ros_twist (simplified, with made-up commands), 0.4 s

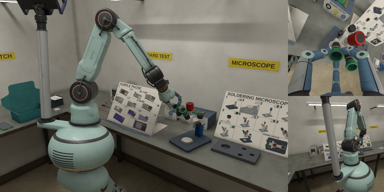R 171 -440 241, 47 -35 -81, -46 -88 11, 29, tips 0 -22 145, 20 11 145, -20 12 144. Base. Camera -991 -650 686, 90 30 -31, 32 -95 -1

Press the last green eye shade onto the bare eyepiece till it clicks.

twist: {linear: {x: -0.019, y: 0.021, z: 0.036}, angular: {x: 0.00, y: 0.01, z: -0.02}}
gripper: {position: 0.026}
thumb: {thumb_x: 0.000, thumb_y: 0.000, thumb_z: 0.000}
index: {index_x: 0.000, index_y: 0.000, index_z: 0.000}
middle: {middle_x: 0.000, middle_y: 0.000, middle_z: 0.000}
cmd_vel: {linear: {x: 0.000, y: 0.000}, angular: {z: 0.000}}
